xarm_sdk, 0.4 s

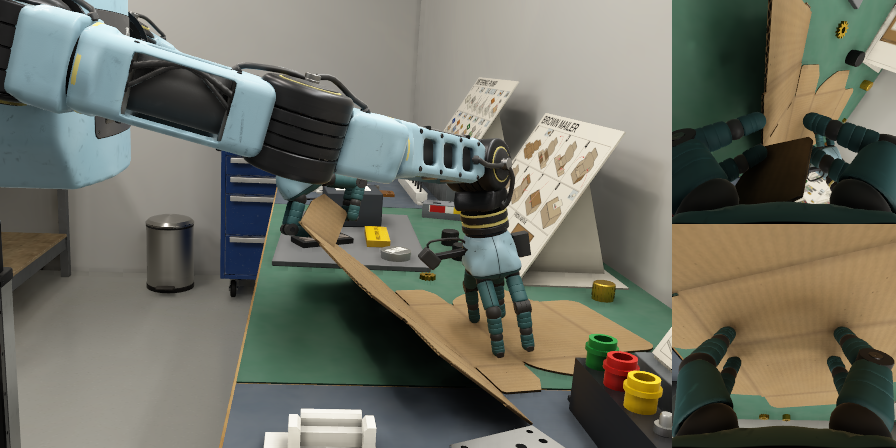R 620 -40 20, 22 -1 -98, 0 100 -1, 102, tips 20 -58 131, 19 60 131, -19 59 131, -19 -59 131. L 416 106 107, 57 -7 -82, 80 27 53, 32, tips 19 24 109, 19 -24 109, -19 -25 109, -19 26 110. Base. Camera 315 -925 357, 9 97 -22, 100 -8 4
right.set_servo_cartesian([619.8, -39.9, 20.2, -179.5, 12.8, 179.9])
right.set_gripper_position(778)
right.move_thumb(19.6, -58.4, 131.4)
right.move_index(18.6, 60.0, 130.8)
right.move_middle(-18.6, 59.1, 131.1)
right.move_ring(-18.6, -59.1, 131.1)
left.set_servo_cartesian([416.5, 106.5, 107.1, 147.1, 12.1, 100.7])
left.set_gripper_position(240)
left.move_thumb(18.6, 24.2, 109.4)
left.move_index(18.6, -23.5, 109.2)
left.move_middle(-18.6, -24.5, 108.6)
left.move_ring(-18.6, 25.6, 109.8)
base.move(0.0, 0.0, 0.0)

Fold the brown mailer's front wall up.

right.set_servo_cartesian([619.8, -38.8, 14.5, -179.8, 12.9, 179.6])
right.set_gripper_position(637)
right.move_thumb(20.3, -50.5, 133.4)
right.move_index(18.6, 52.1, 132.8)
right.move_middle(-18.6, 58.8, 131.1)
right.move_ring(-18.6, -58.8, 131.1)
left.set_servo_cartesian([385.4, 64.5, 42.9, 144.8, 0.8, 90.0])
left.set_gripper_position(244)
left.move_thumb(18.6, 24.4, 109.6)
left.move_index(18.6, -24.0, 109.3)
left.move_middle(-18.6, -28.1, 108.1)
left.move_ring(-18.6, 24.2, 109.4)
base.move(0.0, -0.1, 0.0)
